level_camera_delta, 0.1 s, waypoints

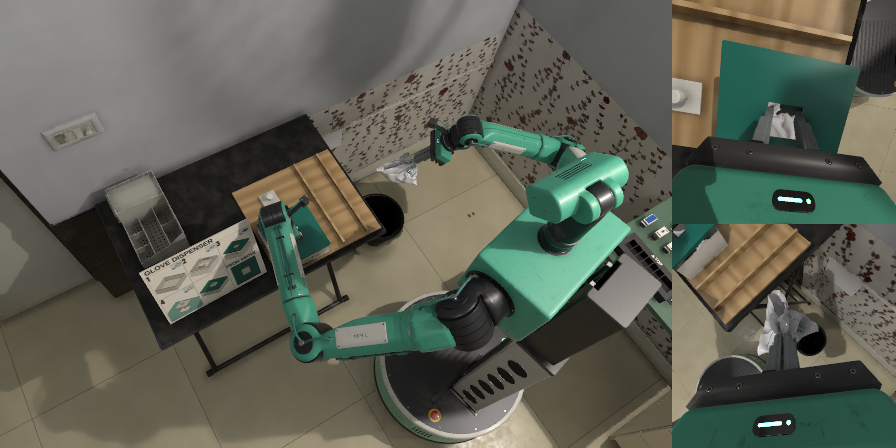R 364 1479 981, -58 82 3, 7 1 100, 2. L -30 1575 743, 26 95 19, 51 3 -86, 31. Base. Camera 2383, 6 89 44, 100 -6 0

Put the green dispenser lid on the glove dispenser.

R500500500500499501501 L499502497498500500509 B500499500
